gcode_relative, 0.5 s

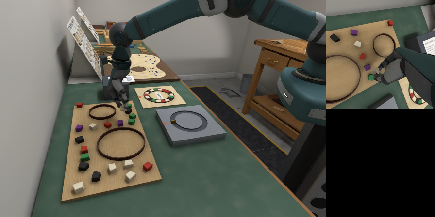R 675 229 73, -50 28 -82, 74 -35 -58, 6, tips 15 33 125, 16 61 125, 6 45 65. Base. Camera 376 766 429, 23 -83 -51, -95 -31 6

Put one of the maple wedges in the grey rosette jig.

G91 G1 X-81.8 Y-14.1 Z0.5 A-17.2 B10.8 C-41.8 S0.0
